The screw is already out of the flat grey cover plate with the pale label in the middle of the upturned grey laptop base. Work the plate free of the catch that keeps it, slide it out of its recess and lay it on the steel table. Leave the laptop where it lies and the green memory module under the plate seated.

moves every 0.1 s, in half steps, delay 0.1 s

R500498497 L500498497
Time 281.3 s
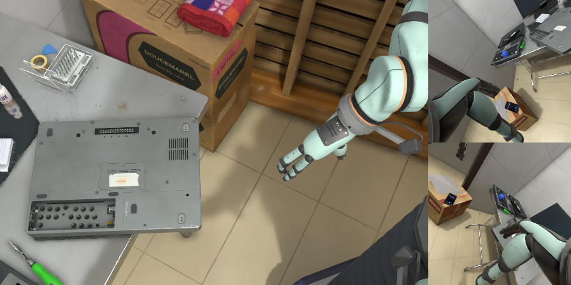C565 R545691325500600500406500466080t513490603i518589604m503590605e601628396 L546689257500600500594500534081t513510603i518411604m503411605e616667212

Rm500499500
Ri498500500m500484499
Ri496500500m500463488
Ri496500500m501453468
Ri497500500m502464463
Rm501484473
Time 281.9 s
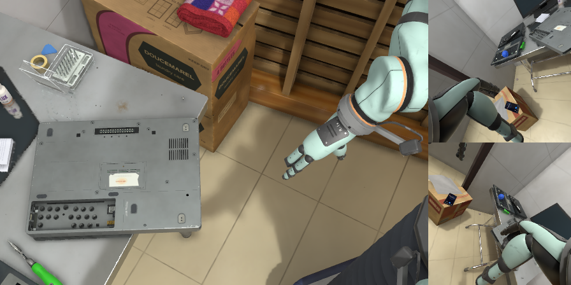C565 R545691325500600500406500466065t513490603i514589604m504545585e601628396 L546689257500600500594500534081t513510603i518411604m503411605e616667212

Rm501496488
Rm500499494
Rm500500496
R488498501500494500500t500506501i500495501
R470498503500486500500t500509500i499490498
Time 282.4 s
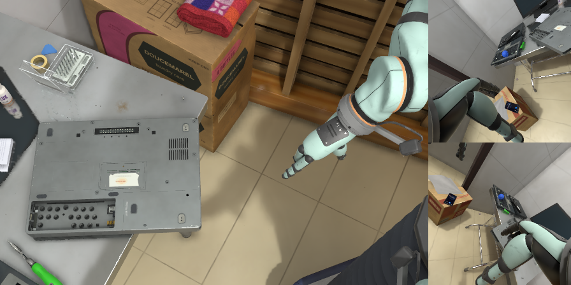C565 R545691325500600500406500465060t513490603i513589604m505537563e601628396 L546689257500600500594500534081t513510603i518411604m503411605e616667212

R448498504500476500500t500509498i500492499
R428498507500468500500t500506496i500493494
R416496508498464501500t500505494 L499498498
R413496507498464501500t500511501i500489500m500500499
R414496509498464501500t500501499i500500499
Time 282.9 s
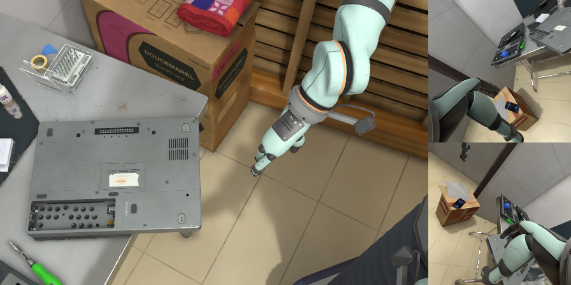C565 R524692328500600499421499439039t513504600i513574600m505537563e574615400 L546689257500600500594500534081t513510603i518411604m503411605e616667212

R414496509498464501500t499499498
R420496510498466501500t500497496
R427496509498470501500i500502499
R434496509498472501500e423452467
R439494508501476502500e444472472
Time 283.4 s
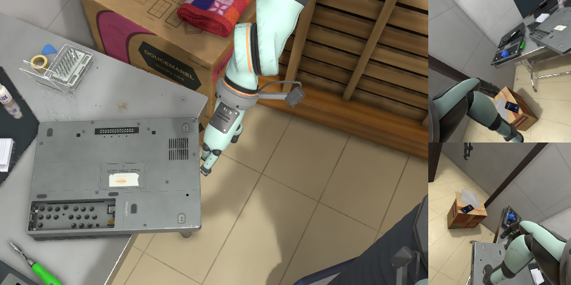C565 R503692331499600498444498417040t513503598i513576599m505537562e550600394 L546689257500600500594500534081t513510603i518411604m503411605e616667212

R445494506501478502500
R452496503498478501500
R445496503498474501500
R430496507498470501500
R419496508498466501500
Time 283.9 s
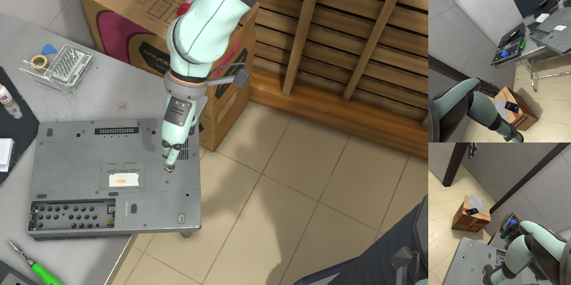C565 R486691333499600497465497406040t513503598i513576599m505537562e544609388 L546689257500600500594500534081t513510603i518411604m503411605e616667212

R414496509498464501500
R420498507500464500500
R430496507500464500500
R448494504501468502500
R468496504501476502500
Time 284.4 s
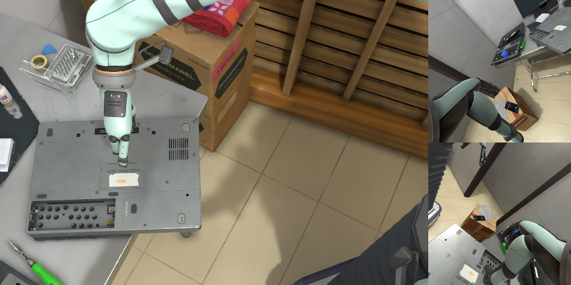C565 R465691335500600494498494400040t513503598i513576599m505537562e529621368 L545689257500600500594500534081t513510603i518411604m503411605e616667212

R487498502503484500500e475514449
R497498500
hold
R503496500
hold
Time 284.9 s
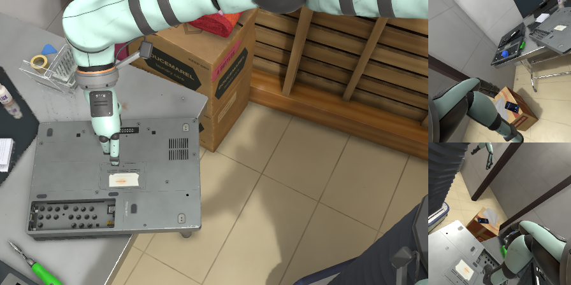C565 R463691336501600495505495400040t513503598i513576599m505537562e526622362 L546689257500600500594500534081t513510603i518411604m503411605e616667212

L502498499
L502502499
R503494498e502504509 L502506499e498508501
Re502508513 L503510498e498514501
Re504510515 L504512499e498520501
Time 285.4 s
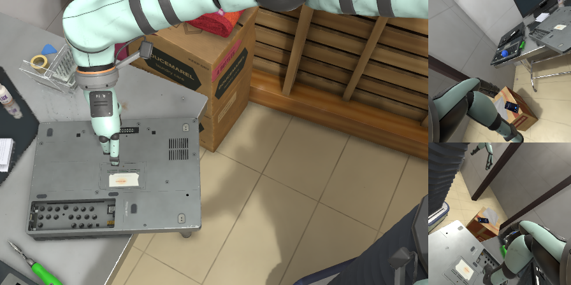C565 R463691335501600495505495400040t513503598i513576599m505537562e526622363 L545690257500600500594500534081t513510603i518411604m503411605e616668212

Re502510516 L503514500e498520501
Re502510516 L502520499e498524501
R502494499e502512519 L502522499e500528503
Re503514520 L502526499e500532503
Re503516520 L502528499e498534501
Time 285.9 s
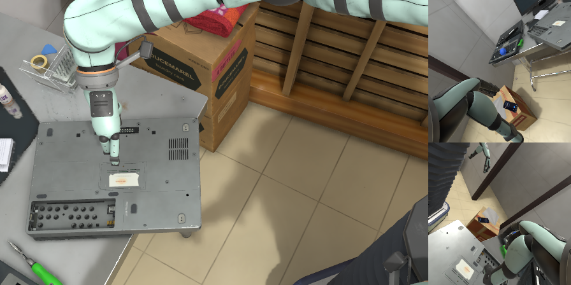C565 R463691336500600495505495400040t513503598i513576599m505537562e527625367 L545697257500600500594500534081t513510603i518411604m503411605e616674212

Re503516520 L502530499e498536501
Re501516522 L503534498e498540501
Re500518520 L504536499e498542501
Re502518519 L502536499e497544502
Re500518517 L502538499e497544502
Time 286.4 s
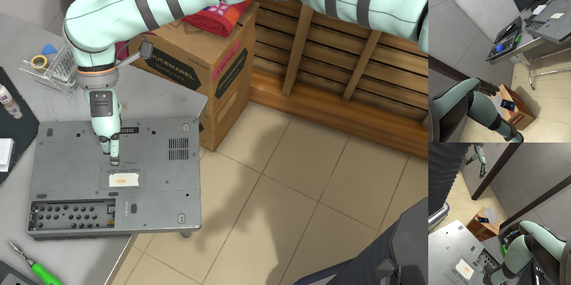C565 R463691336500600495505495400040t513503598i513576599m505537562e527630373 L546707257500600500594500534081t513510603i518411604m503411605e616685212

R503494500e500518517 L502540499e497544500
Re499518516 L502542499e497544500
R503494498e498518514 L503542500e497544500
Re500518513 L503542500e497544500
Re498516511 L502542499502500499500e497544500
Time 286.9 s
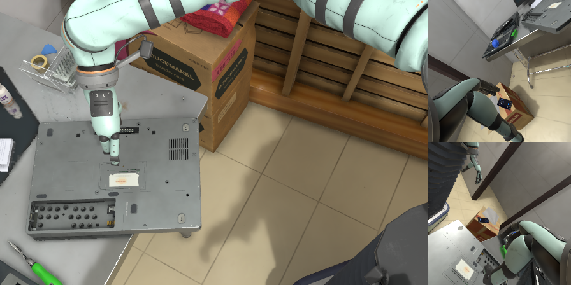C565 R463691336500600495505495400040t513503598i513576599m505537562e528635379 L546721257500600500594500534081t513510603i518411604m503411605e615700211

Re498516511 L502540499e497544500
Re497518510 L502540499e497544500
Re499518508 L502538499e496544501
Re498516507 L503536500e496546501
Re498516507 L503536500e497546502
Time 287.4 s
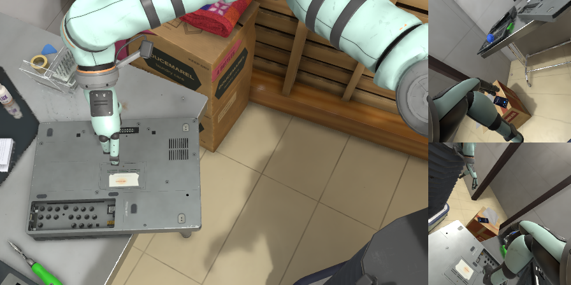C565 R463691336500600495505495400040t513503598i513576599m505537562e527638382 L546731257501600501594499534081t513510603i518411604m503411605e615709211

Re498518507 L503534498e497546502
R503498500e498516504 L503532498e496546505
Re498516504 L502530499e496546508
Re497516502 L502526499e495542506
Re497514500 L502522499e495534504
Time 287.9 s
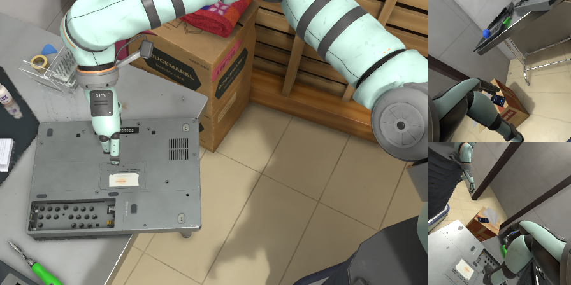C565 R463691336500600495505495400040t513503598i513576599m505537562e527642383 L546741257501600501594499534081t513510603i518411604m503411605e614722212

R503498498e497510500 L502520499498500501500e497526502
Re497510500 L503516500e497522502
L503514500e497518500
L502510499e497514500
R502500499 L502506499e497508500
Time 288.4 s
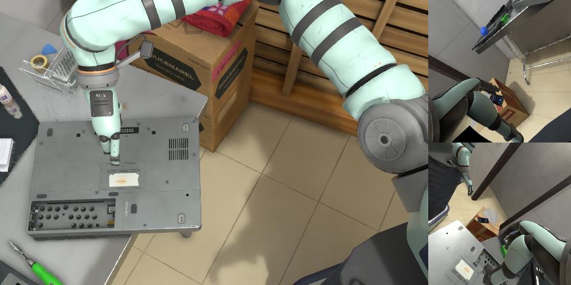C565 R463691336500600495505495400040t513503598i513576599m505537562e527644384 L546746257500600500594500534081t513510603i518411604m503411605e614730213

Le498504501
hold
hold
R498516501
R493540500
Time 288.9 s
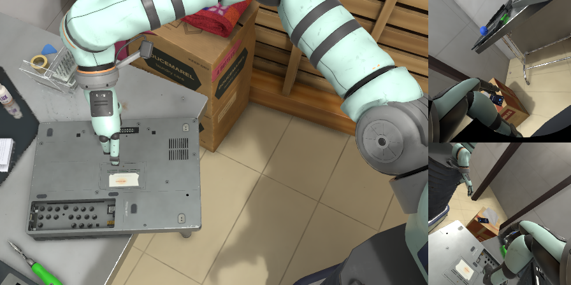C565 R463692336500600495505495400040t513503598i513576599m505537562e527645384 L546746257500600500594500534081t513510603i518411604m503411605e614731213

R488562501
R487578502
R488586501
R493584500
R494576499500500503500
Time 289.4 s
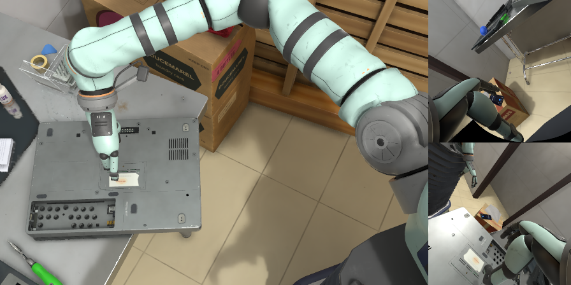C565 R459714336501600495505495400040t513503598i513576599m505537562e523658381 L546746257501600500594500534081t513510603i518411604m503411605e614731213

R497564500
R500546500
R500526500
R502510499
hold
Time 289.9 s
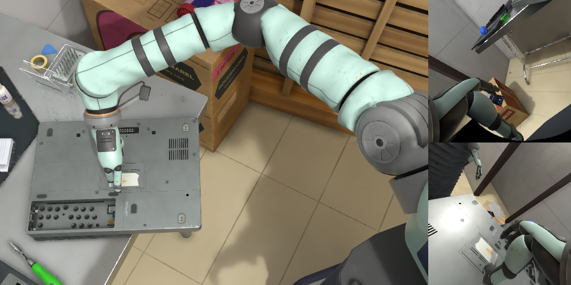C565 R458726336500600494505494400040t513503598i513576599m505537562e522666380 L546746257501600500594500534081t513510603i518411604m503411605e614731213

hold
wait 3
R503494498
R503492498
hold
R503496500
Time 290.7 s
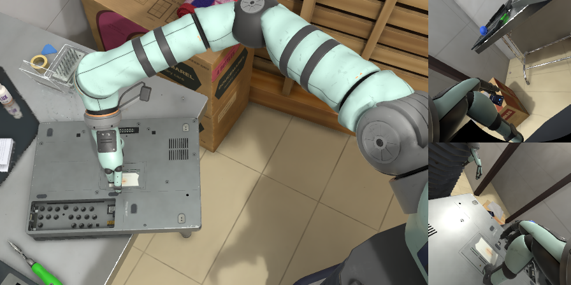C565 R458725336500600495505495400040t513503598i513576599m505537562e522665380 L546746257501600500594500534081t513510603i518411604m503411605e614731213

hold
R502498499
R502510499e494504495
R502520496
R502520496
R503518498
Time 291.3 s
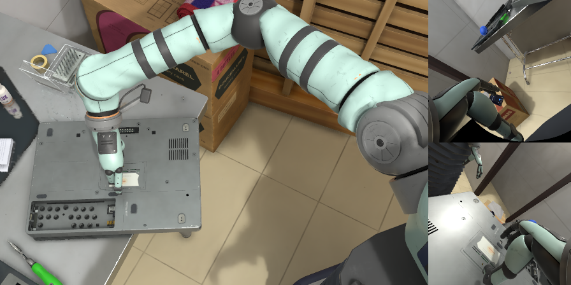C565 R458729336500600495505495400040t513503598i513576599m505537562e521667379 L546747257501600500594500534081t513510603i518411604m503411605e614731213

R502514499
R502510499
R502508499500502500500
R502510499
hold
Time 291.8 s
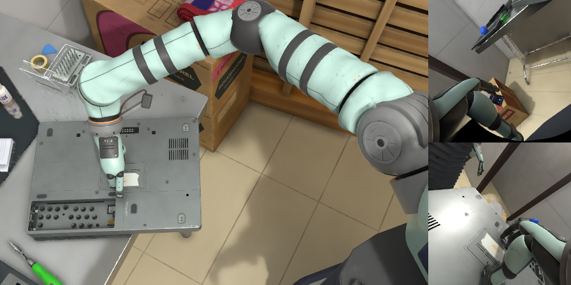C565 R458731336500600495504495400040t513503597i513576599m505537562e521669378 L546746257500600500594500534081t513510603i518411604m503411605e614731213

R503510498t500499501
hold
hold
R504502499t500499502
R506496498
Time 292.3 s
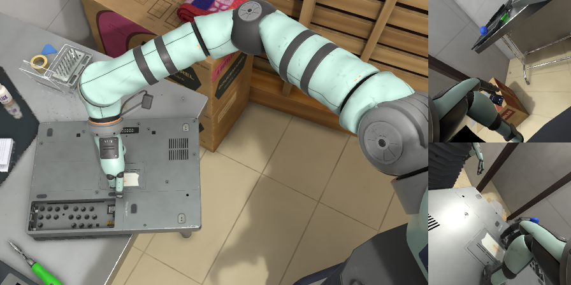C565 R458731336500600496504496400040t512503597i513576599m505537562e521668379 L546747257501600500594500534081t513510603i518411604m503411605e614731213

R505500496
R505506494
R504508492
R504508492
R502508493
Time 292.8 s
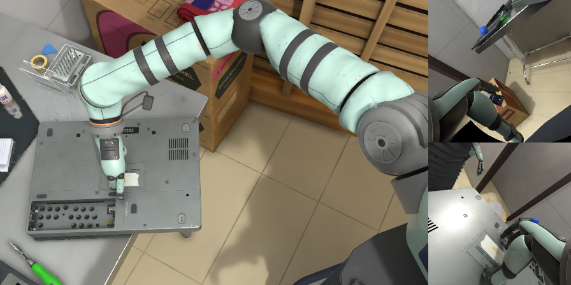C565 R458731335499600496504496400043t511500598i513576599m505537562e521668379 L546746257500600500594500534081t513510603i518411604m503411605e614731213

R502506493494500499500
R502502496482500499500t502503500
R503500500469498498500t502504500e509540496
R502498503464498499500t502504500e511554492
R504498505463500498500t501503500
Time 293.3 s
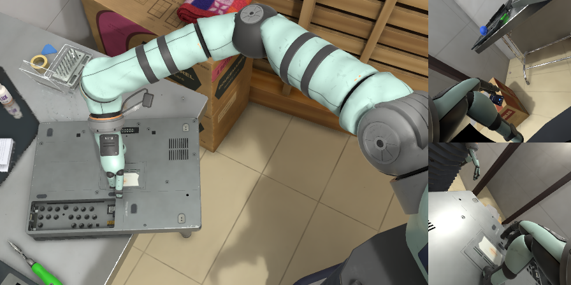C565 R458730335500598479505480402042t513502598i513576599m505537562e523674378 L546747257501600500594500534081t513510603i518411604m503411605e614731213

R505498504463500498500e505554484
R505498504466500498500e503558478
R504498499477500500500
R504498495t501501500e500524487
R505498494e500520490
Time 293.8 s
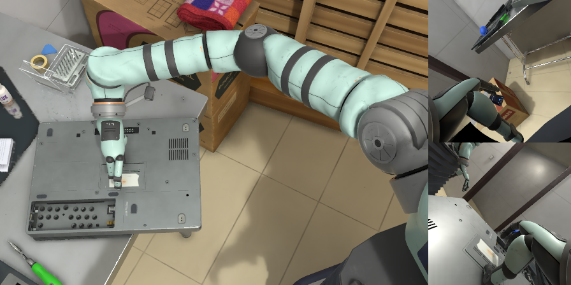C565 R458728336501591459504459409040t513504598i513576599m505537562e524682376 L546746257501600500594500534081t513510603i518411604m503411605e614731213

R505496494t500501499e500514493
R504494495e498510494
R504492495e498510494
R505492496499500498500
Rt500501500
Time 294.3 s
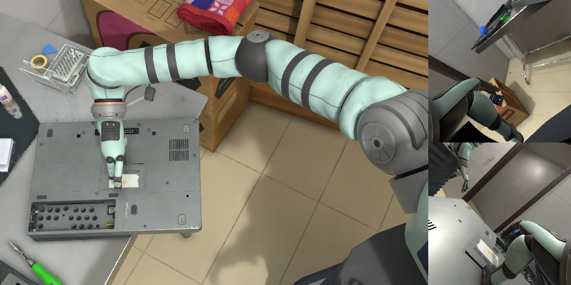C565 R458728336501591458504458409041t513503597i513576599m505537562e525685375 L546746257501600500594500534081t513510603i518411604m503411605e614731213

R502494496
hold
hold
hold
R504498495514500502500e500502500
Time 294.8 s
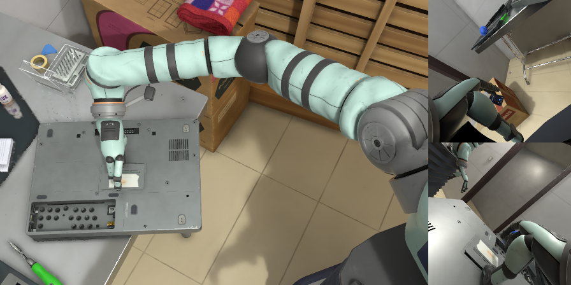C565 R458727336502591458504458409041t513503598i513576599m505537562e525685375 L546746257501600500594500534081t513510603i518411604m503411605e614731213

R502502493528500501500t500502500
R501502494534500502500
R502500496536500501500t500499500
R502502496536500501500
R500502497531500502500
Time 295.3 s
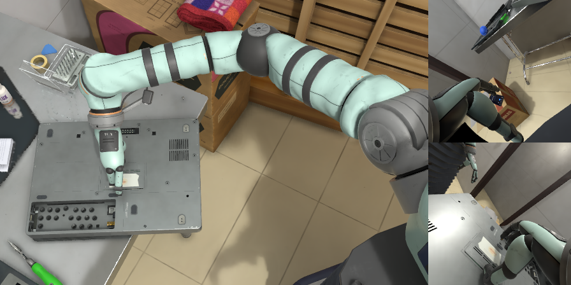C565 R458729335501599485504485401040t513504598i513576599m505537562e525682377 L546747257501600500594500534081t513510603i518411604m503411605e614731213

R500500497518500501500
hold
hold
R504500499
R505506496500498500500
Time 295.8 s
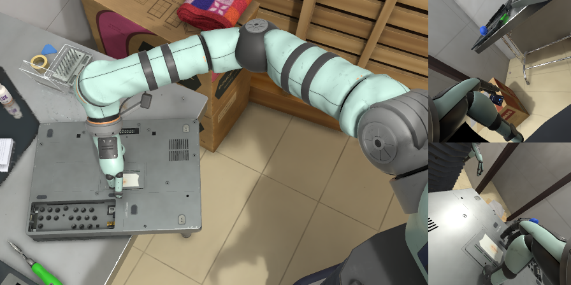C565 R458730335500600496505496400041t513503598i513576599m505537562e524679377 L546747257501600500594500534081t513510603i518411604m503411605e614731213

R505510496
R503510498t500503497i500497496
R503510500t500509493i500492492
R502512499500500500500t500510496i500492496
R502508499t500503500i500498501
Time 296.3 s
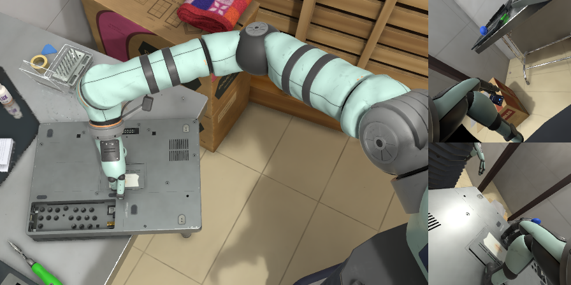C565 R458733335500600496505497400030t513510592i513569593m505537562e524681376 L546747257501600500594499534081t513510603i518411604m503411605e614731213

R502502499t500506499i500495499m500500498
Rt500510498i501491497m500500497
hold
Rm500500497
hold
Rm500500497
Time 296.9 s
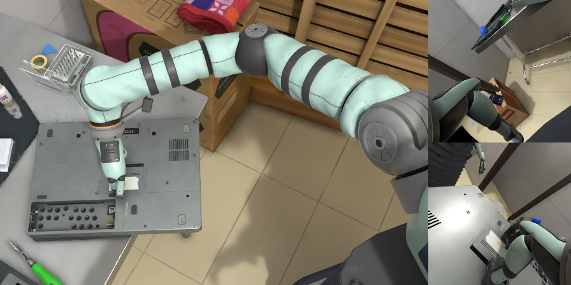C565 R458733335500600496505496400030t513510592i513569593m505537557e524681376 L546747257501600500594500534081t513510603i518411604m503411605e614731213

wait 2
R503494500m501500498
R502484503
R503470510500504500500
R505462524500510500500m500501498
R506462545500514500500
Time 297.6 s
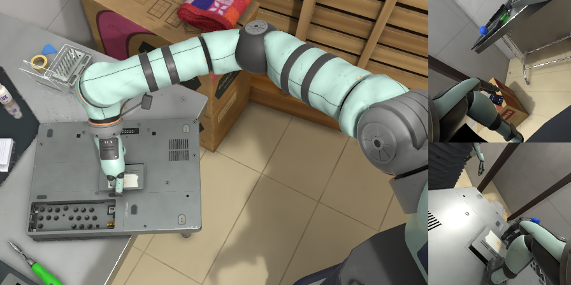C565 R458731336500600497504497400030t513510592i513569593m506537554e525679377 L545747257501600500594499534081t513510603i518411604m503411605e614731213

R506466565500518500500
R507472580500518500500
R506480588502518499500
R507486592502520499500
R508492594503518500500
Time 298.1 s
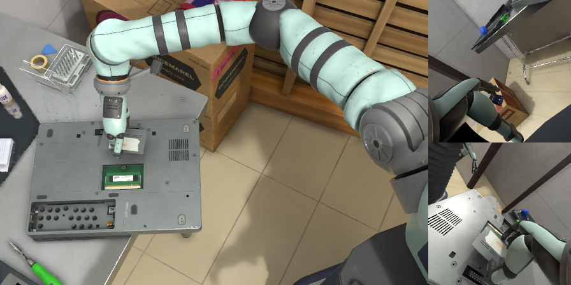C565 R459723355500600497488497401031t513510592i513569593m506538553e531672384 L546746257501600500594500534081t513510603i518411604m503411605e614731213

R508498594503518500500
R507506592502520499500
R506522585502518499500
R507536572503518500500
R505546551503520500500e495538486
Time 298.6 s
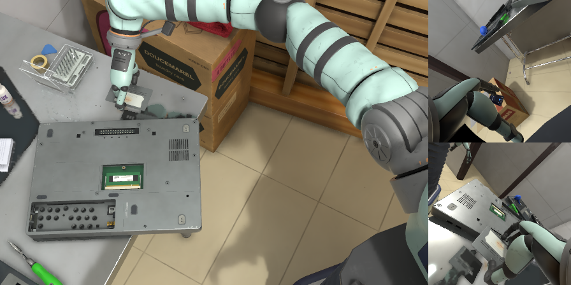C565 R460725381500600497470497405031t513510592i513569593m506538553e533671386 L546746257501600500594500534081t513510603i518411604m503411605e614731213

R505548526503518500500
R503540510503516500500
R501526502503512500500
R502518499
R503514498500502500500
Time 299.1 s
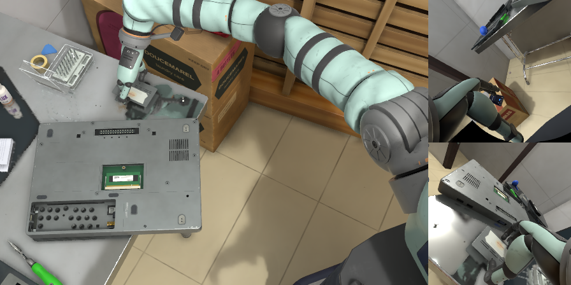C565 R460737389499600498455498411031t513510592i513569593m506538553e533679384 L546746257501600500594500534081t513510603i518411604m503411605e614731213

R503510498
R503506498
R503502498
hold
hold
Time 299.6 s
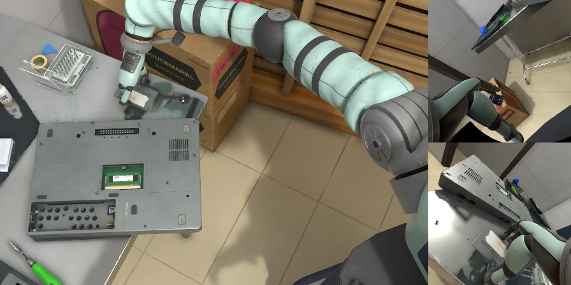C565 R460740389499600498455498411031t512510592i513569593m506538553e533680383 L546746257501600500594500534081t513510603i518411604m503411605e614731213

Rt501507499i501493498
R502498499t500502500i500497500
R502496499t500499501i500500501
R503492498t501498502i500501502
R503488498t500497503i500503503
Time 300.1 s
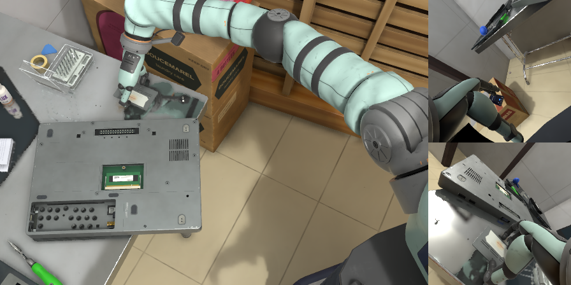C565 R460740389499600499455498411032t513509592i513569594m506538553e533680383 L546747257501600500594499534081t513510603i518411604m503411605e614731213

R503484498t500498502i500502502
R503470498t499498501i500502501m500499503
R503454500t500496503i500504503m500498506
R505436504t500493508i500509509m500498506
R508424507t500488509i500510509m500500505
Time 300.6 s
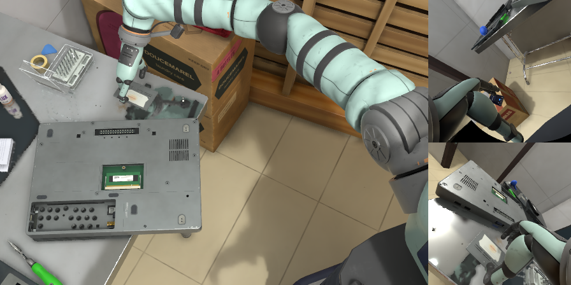C565 R460732389499600499455498411038t513505596i513574598m506536557e534677385 L546747257501600500594500534081t513510603i518411604m503411605e614731213

R510430510t502486506i500512504m500501504
R510442510t501491502
R508460507t500495500
R506476505e502500499
R505486504e498508497
